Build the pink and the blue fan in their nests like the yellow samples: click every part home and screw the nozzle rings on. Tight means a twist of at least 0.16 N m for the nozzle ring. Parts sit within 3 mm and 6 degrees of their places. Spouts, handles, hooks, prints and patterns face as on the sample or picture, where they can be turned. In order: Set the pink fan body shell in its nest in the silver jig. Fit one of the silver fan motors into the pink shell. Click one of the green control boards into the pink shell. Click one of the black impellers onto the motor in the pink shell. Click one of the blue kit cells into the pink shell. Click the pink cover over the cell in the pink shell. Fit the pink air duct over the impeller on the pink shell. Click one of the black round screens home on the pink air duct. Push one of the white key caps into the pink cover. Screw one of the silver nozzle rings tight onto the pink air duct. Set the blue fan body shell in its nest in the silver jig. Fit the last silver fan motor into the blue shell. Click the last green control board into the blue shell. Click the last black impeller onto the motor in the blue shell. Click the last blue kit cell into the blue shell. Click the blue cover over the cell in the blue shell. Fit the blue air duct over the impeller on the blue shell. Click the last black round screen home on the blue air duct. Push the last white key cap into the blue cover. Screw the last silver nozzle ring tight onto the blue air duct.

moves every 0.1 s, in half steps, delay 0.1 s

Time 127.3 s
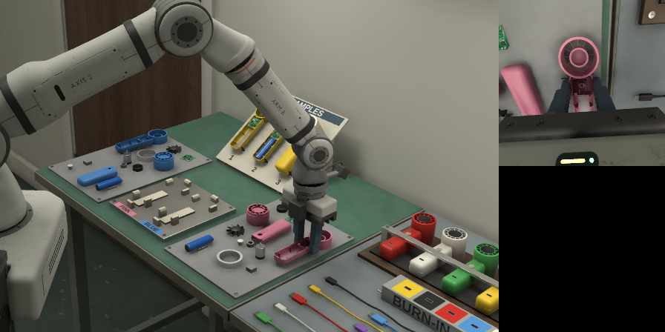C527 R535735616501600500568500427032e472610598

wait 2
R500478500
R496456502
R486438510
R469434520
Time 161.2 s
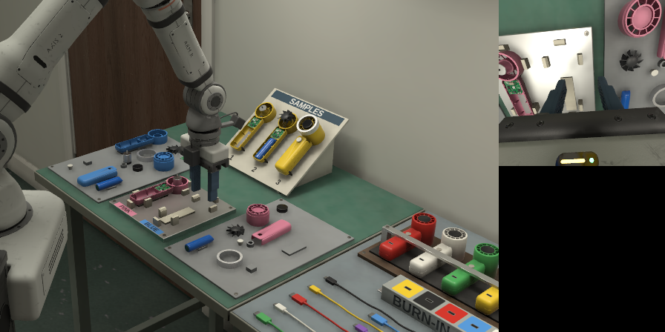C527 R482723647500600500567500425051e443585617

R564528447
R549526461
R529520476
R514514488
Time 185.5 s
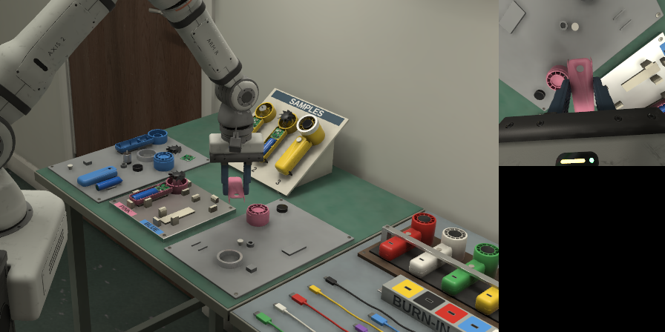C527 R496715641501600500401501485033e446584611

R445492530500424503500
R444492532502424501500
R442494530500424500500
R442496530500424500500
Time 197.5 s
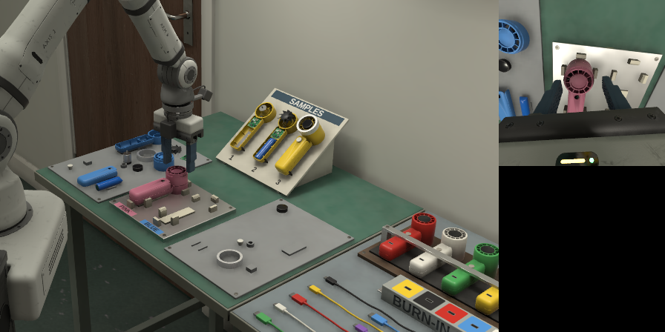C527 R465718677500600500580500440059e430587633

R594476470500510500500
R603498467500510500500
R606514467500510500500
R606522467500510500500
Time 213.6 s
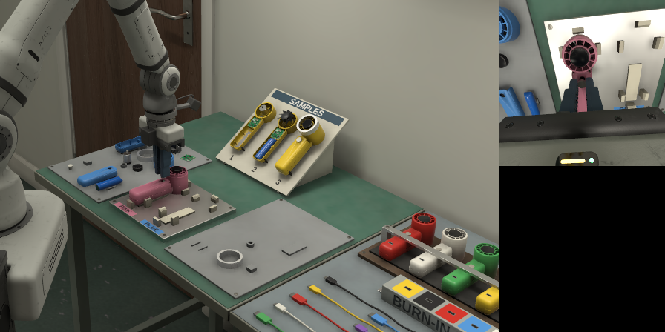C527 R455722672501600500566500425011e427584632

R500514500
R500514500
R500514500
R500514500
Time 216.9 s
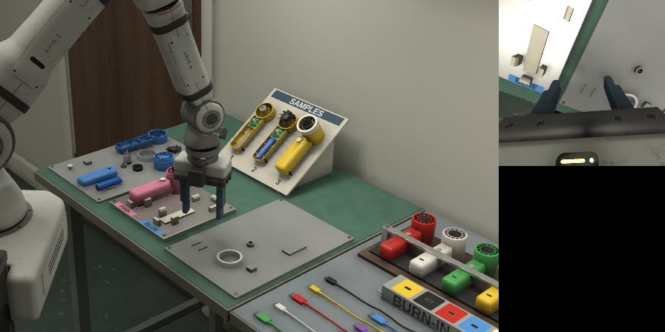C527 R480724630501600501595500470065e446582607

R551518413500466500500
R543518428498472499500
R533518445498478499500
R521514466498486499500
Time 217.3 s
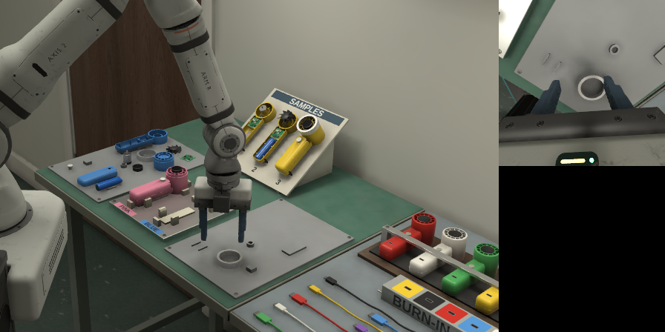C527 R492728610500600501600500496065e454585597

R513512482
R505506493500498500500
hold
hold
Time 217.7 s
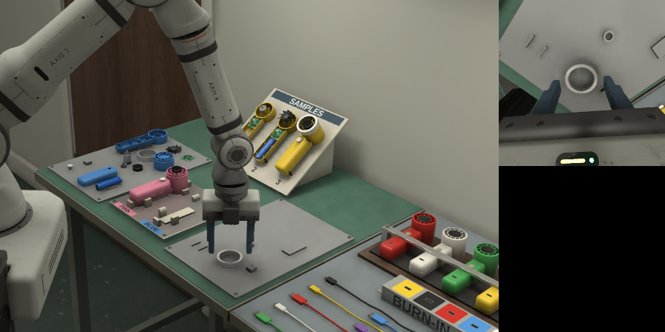C527 R495730605501600500600499503065e457587594

hold
R499510502
R499520502
R500524500
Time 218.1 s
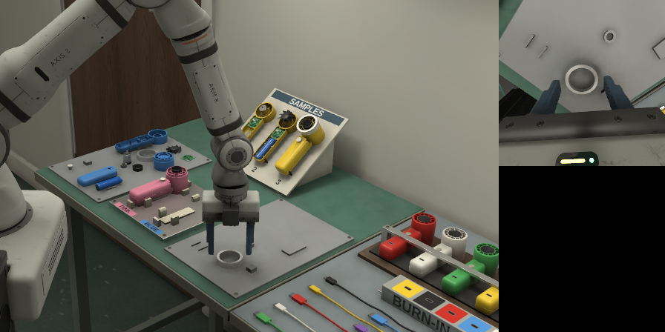C527 R495731605500600500600500503065e458588594

R500520500
R500512500
R500506500
hold
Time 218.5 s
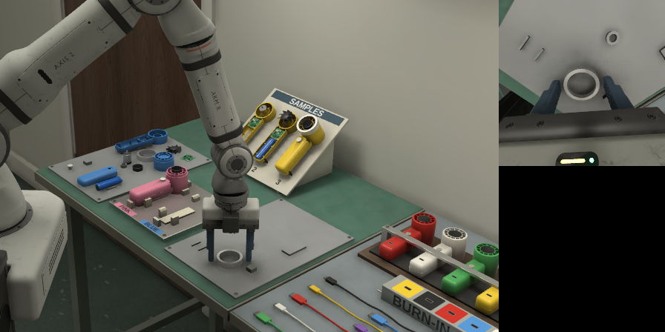C527 R495735605500600500600500503065e460591595

hold
R500500500500500500484
hold
hold
hold
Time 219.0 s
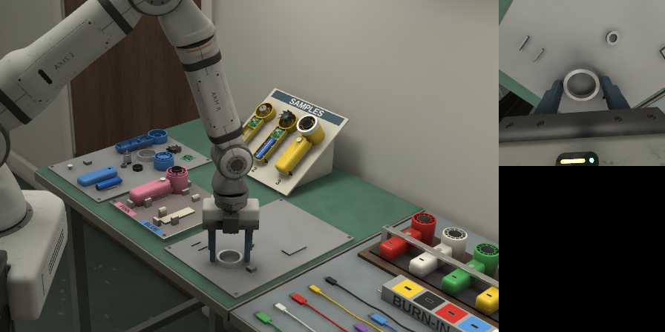C527 R495735605500600500600500503054e460591595

hold
hold
R500490500500500500497
R498480503500498500500
R491474516500488500500
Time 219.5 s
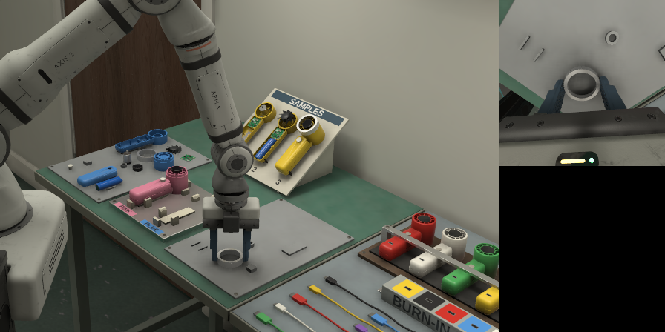C527 R495735605500600500600500503051e460591595

R484474533500474500500
R473472559500454500500
R464468580500438500500
R459466593500430500500
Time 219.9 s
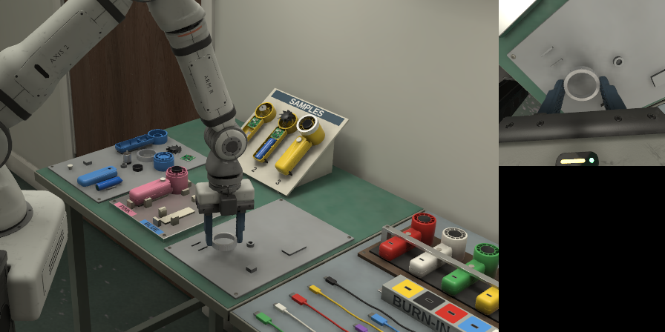C527 R491728614500600500596500528051e455586598

R457468597500426500500
R456470598500424500500
R454472597500424500500
R456474598502424501500
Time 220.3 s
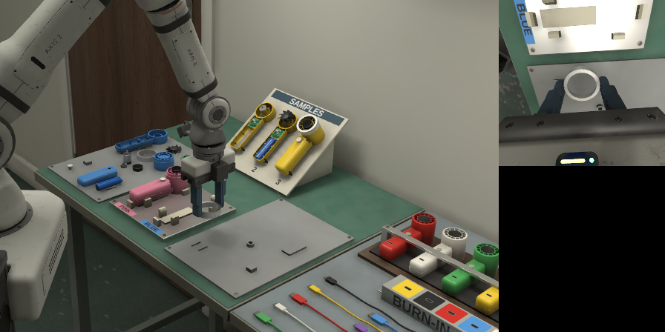C527 R482722635501600500568500574051e445582609

R455478600502422501500
R455480600502422501500
R456482601500422500500
R455488600500424500500
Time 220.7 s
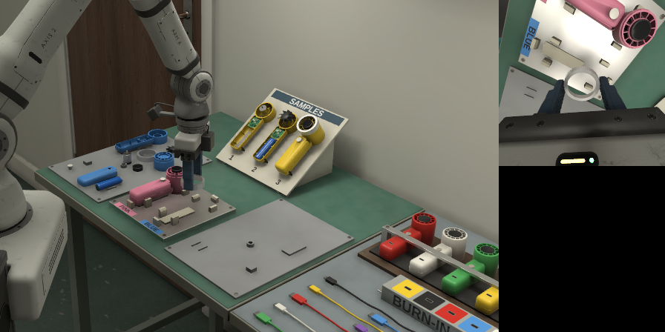C527 R472717656501600500517500599051e436581619

R457496597502426501500
R464506580502438501500
R473514559502452501500
R484516533500472500500
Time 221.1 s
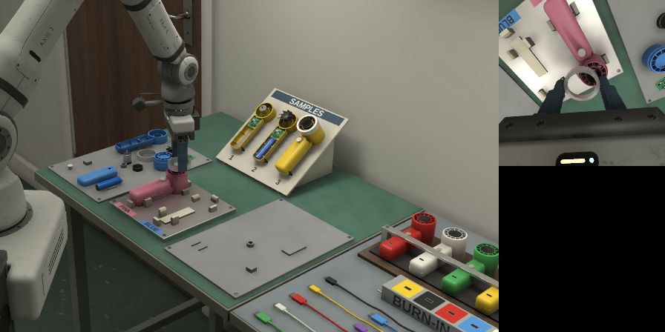C527 R464717675501600500468500595051e430584629

R494514515500488500500
hold
R500504500
R500500500
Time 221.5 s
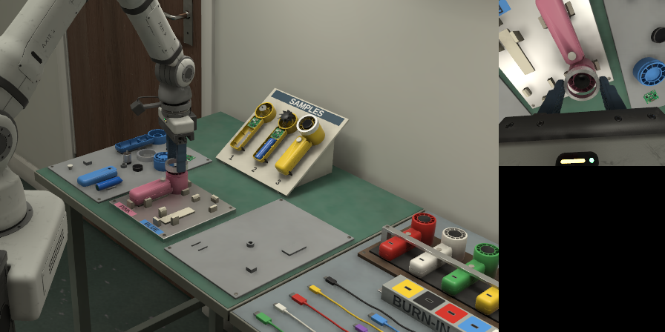C527 R463719678500600500459501591051e429587633

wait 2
R500504500
R502510501
R502512501
R501510498
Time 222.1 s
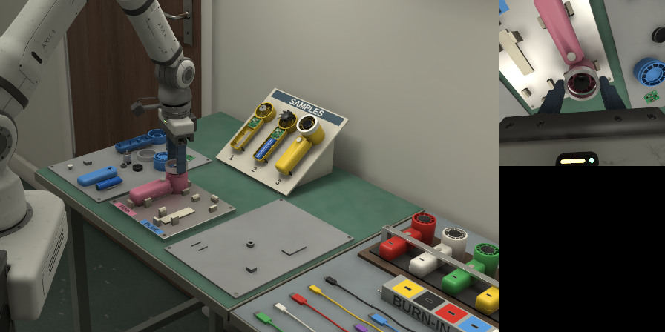C527 R463720678500600500459500591051e430588633

R500506497
hold
hold
R500502500500530500500
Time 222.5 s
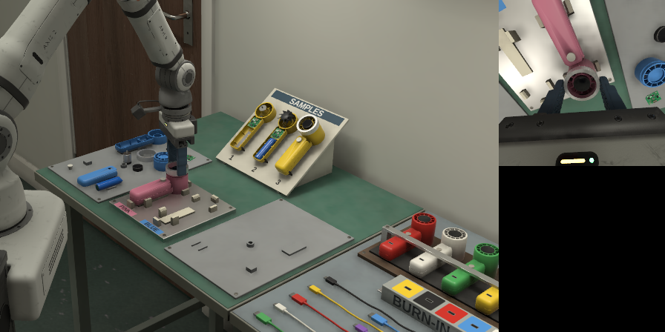C527 R463722678501600500459500591051e430588634

R500502500500562500500
R500502500500590500500
R500502500500606500500
R498504499500612500500
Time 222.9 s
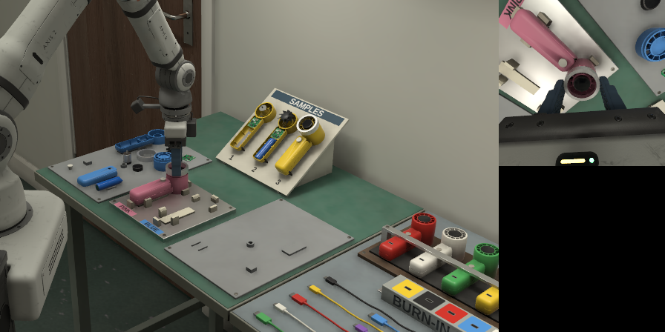C527 R463722678501600500497500600051e430588634

R498504499500612500500
R498502499500614500500
R498502499500614500500
R500504500500614500500
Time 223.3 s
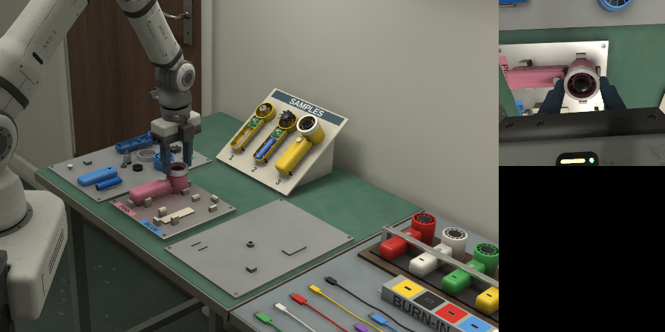C527 R463722678501600500571499570051e430588634

R500504500500614500500
R500502500500612500500
R500502500500612500500
R500504500502614501500
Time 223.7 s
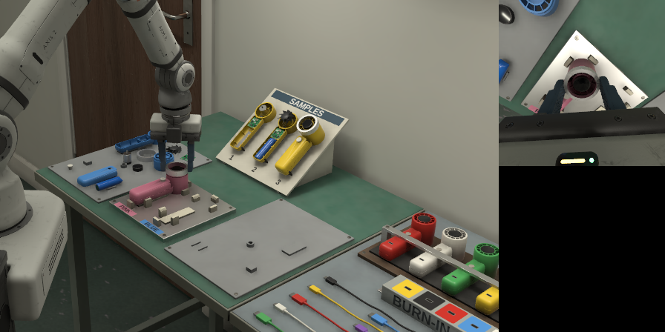C527 R463722678501600500599499485051e430588634

R500504500502614501500
R500502500500614500500
R500502500500614500500
R500504500500612500500
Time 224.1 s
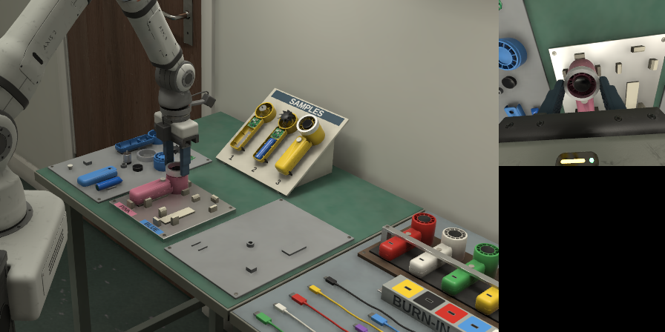C527 R463722678501600500556500417051e430588634

R500504500500612500500
R500502500500614500500
R500502500500614500500
R500504500500614500500
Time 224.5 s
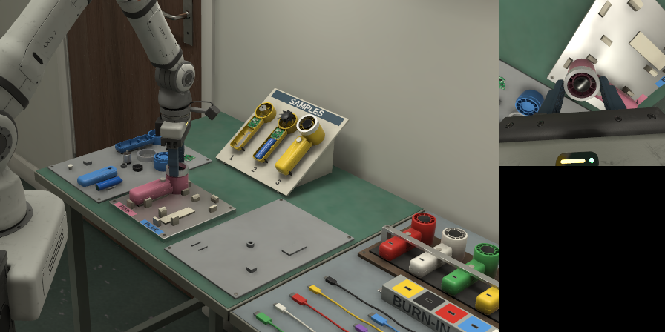C527 R463722678501600500477500403051e430589634

R500504500500612500500
R500502500500612500500
R500502500500614500500
R500504500500614500500
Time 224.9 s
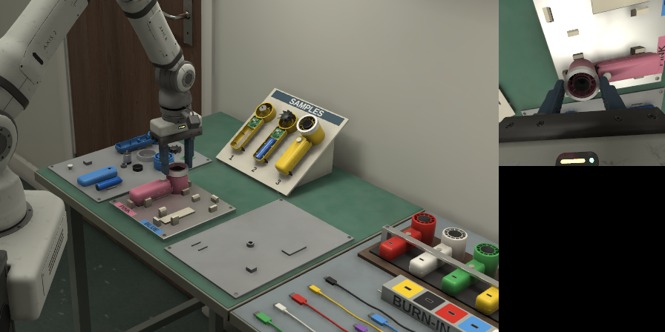C527 R463722678501600500419500442051e430589634

R500504500500610500500
R500502500500598500500
R500502500500578500509
R500502500500546500500
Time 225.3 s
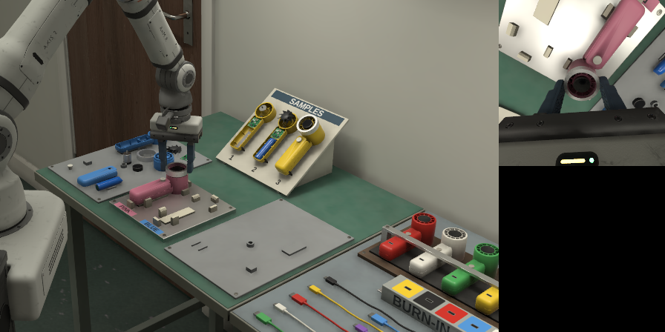C527 R463722678500600500401500517051e430589634

hold
hold
R500500500
hold
hold
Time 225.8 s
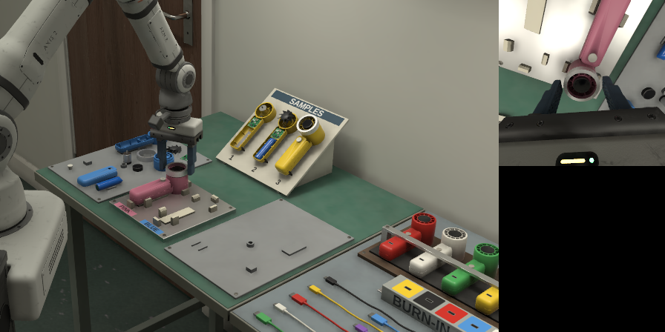C527 R463723678500600500407500536060e430589634

R498500499501472498500
R498500499501440498500
R500498500500412500500
R500500500499398502500
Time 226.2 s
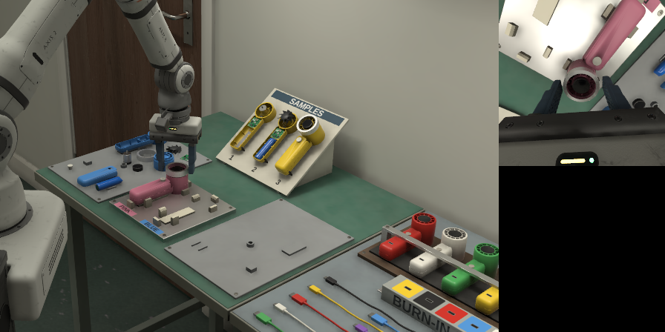C527 R463723678501600500400501508060e430589634

R500500500500392500500
R500500500500390500500
R500498500500390500500
R500500500500390500500
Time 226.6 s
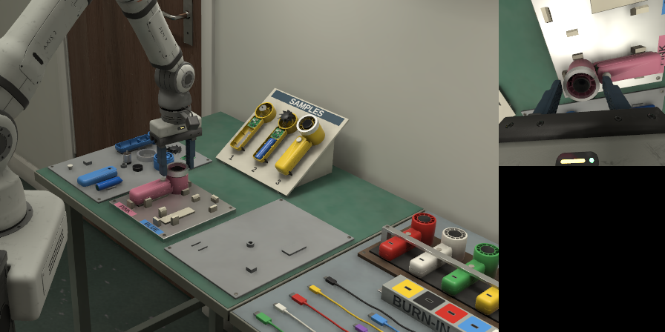C527 R463723678501600500424501435060e430589634

R500500500500390500500
R500500500500390500500
R500500500500390500500
R500500500500390500500
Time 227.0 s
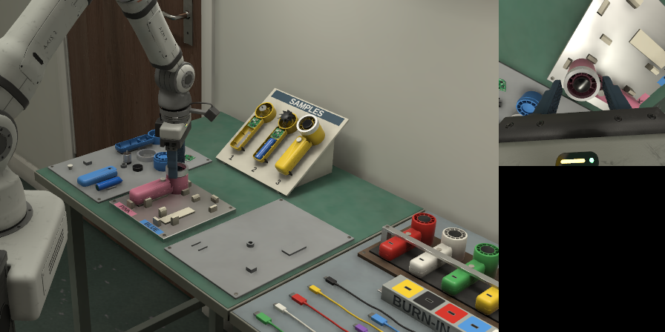C527 R463723678501600500494501400060e430589634

R500500500500390500500
R500500500500390500500
R500500500500388500500
R500498500500388500500
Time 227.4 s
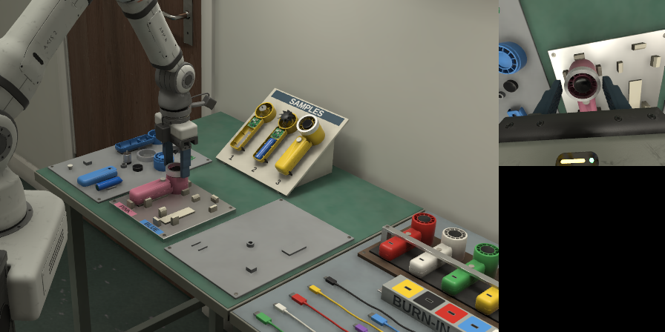C527 R463723678500600501568500427060e430589634

R500498500500390500500
R500500500500390500500
R500500500498390499500
R500500500498390499500
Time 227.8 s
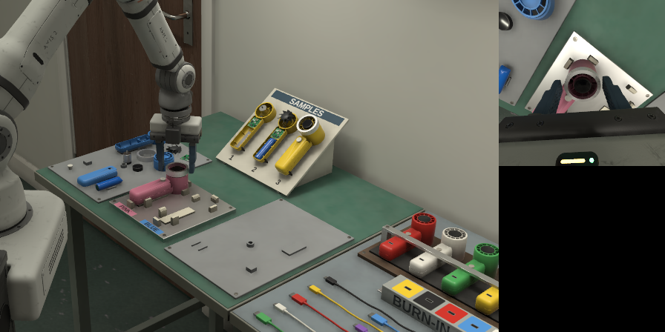C527 R463723678500600500600500499060e430589634

R500500500500390500500
R501500498500390500500
R501500498500390500500
R500498500500392500500
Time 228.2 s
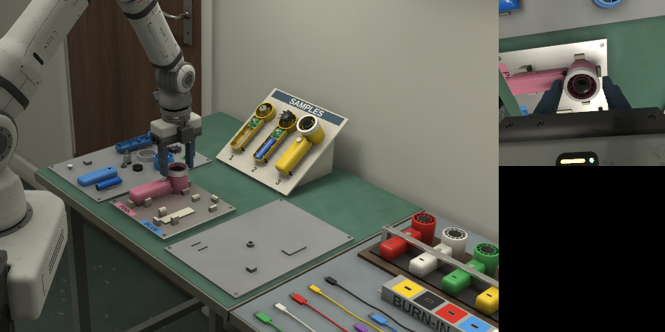C527 R463723678501600500577500564060e430589634

R500498500500406500500
R500500500500424500500
R498500499500456500500
R498500499500484500500
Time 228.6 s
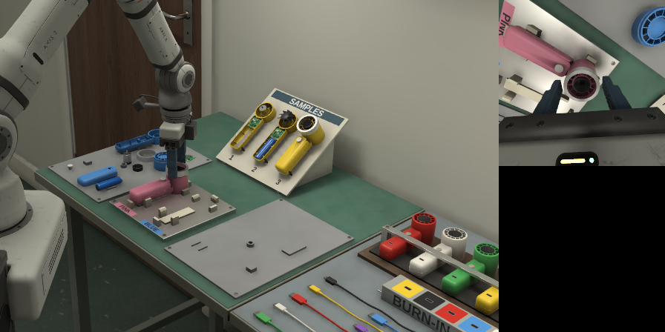C527 R463723678501600500515500599060e430589634

hold
R500500500500500500488
hold
hold
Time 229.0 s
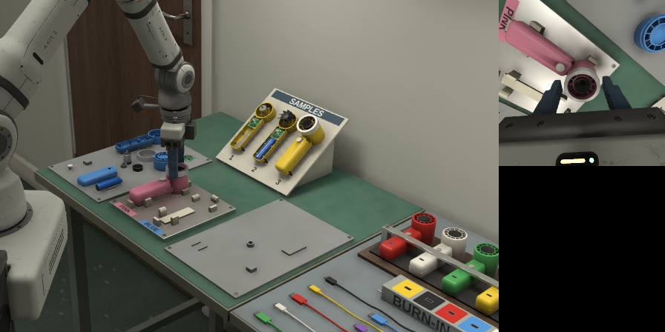C527 R463723678501600500512500599056e430589634

hold
hold
R500500500500500500496
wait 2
R500500500502530501500
R500500500502560501500
R500500500500586500500
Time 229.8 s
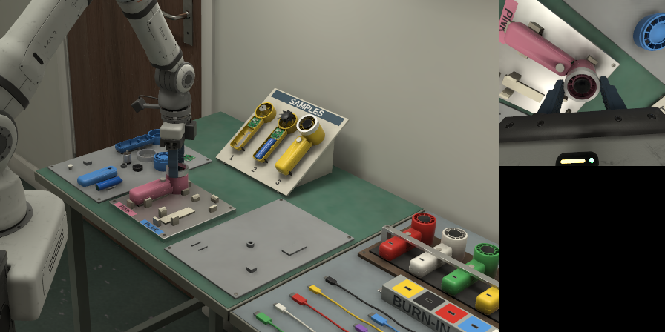C527 R463723678500600500520500598052e430589634

R500500500500600500500
R500500500500608500500
R500500500500610500500
R500500500500610500500
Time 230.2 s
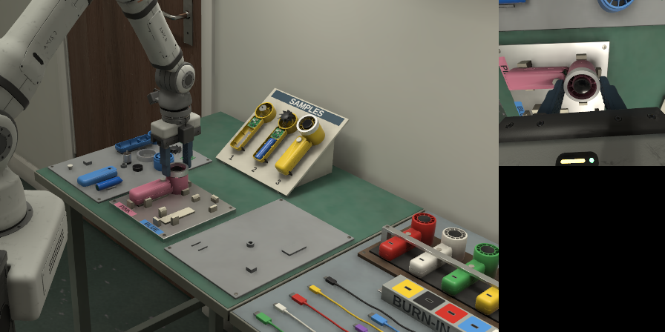C527 R463723678500600500571499570052e430589634

R500500500500610500500
R500500500500610500500
R500500500500610500500
R500500500500610500500
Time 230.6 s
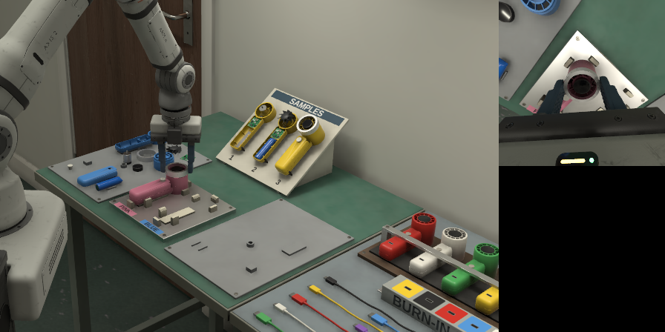C527 R463723678500600500600500498052e430589634

R500500500500610500500
R500500500500610500500
R498500499500610500500
R498500499500608500500
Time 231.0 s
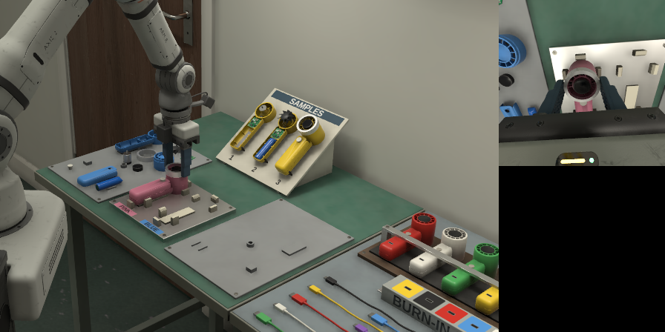C527 R463723678501600500560500420052e430589634

R498500499500608500500
R498500499500610500500
R498500499502610501500
R500500500502610501500
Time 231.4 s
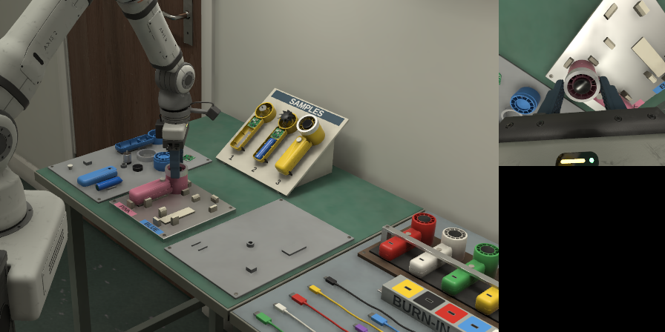C527 R463723678501600500485500401052e430589634

R500500500500610500500
R500500500500610500500
R500500500500608500500
R500500500500596500500
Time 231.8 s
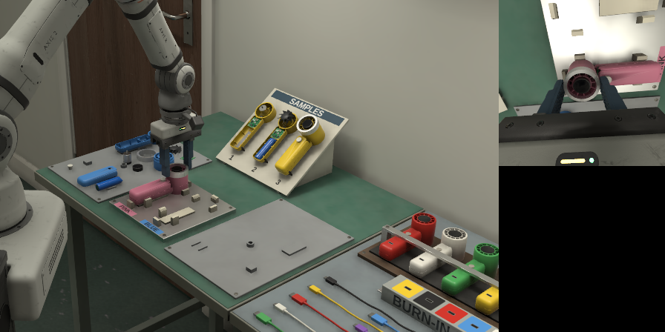C527 R463723678501600500425501434052e430589634

R500500500500576500500
R500500500500546500500
hold
hold
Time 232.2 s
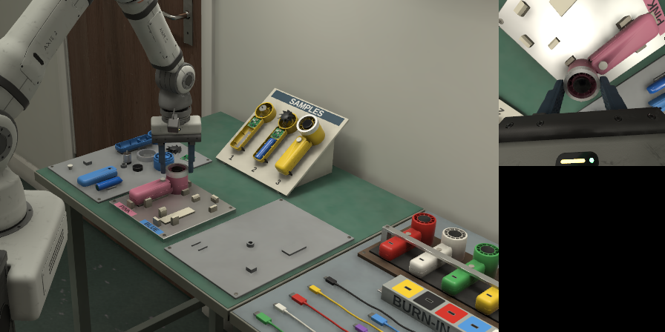C527 R463723678501600500401501489052e430589634

hold
R498500499500502500510
hold
R498500499500500500500
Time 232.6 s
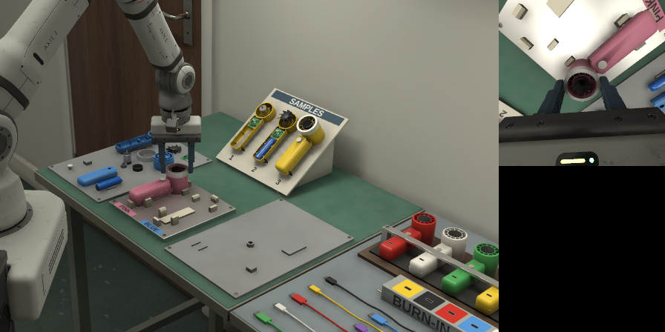C527 R463723678501600500400501493052e430589634

hold
hold
hold
R500482500
R500466503500498500500
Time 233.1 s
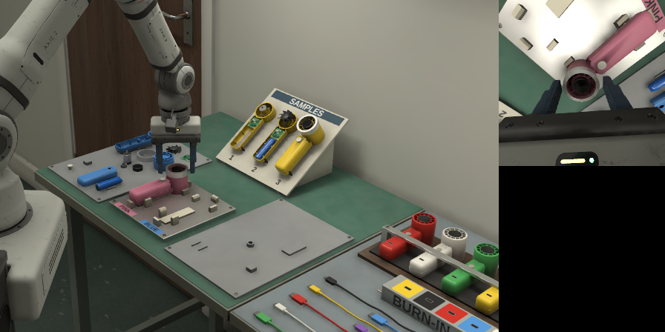C527 R463723678501600500400501493062e430589634

R495470511500488500500
R488484524500474500484
R482494543500454500500
R476500559500440500500
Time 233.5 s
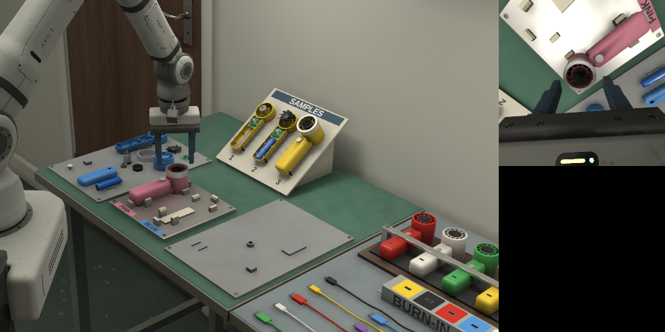C527 R462718680501600500401501487062e428587633

R470504567500430500500
R470506571500424500500
R469506573500422500500
R469508573500422500500
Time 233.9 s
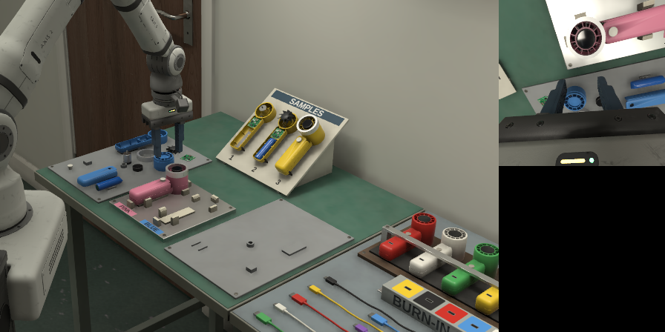C527 R457718692501600500416501445046e424591640

R469508573502424501500
R469510573502424501500
R469512573500422500500
R467512575500422500500
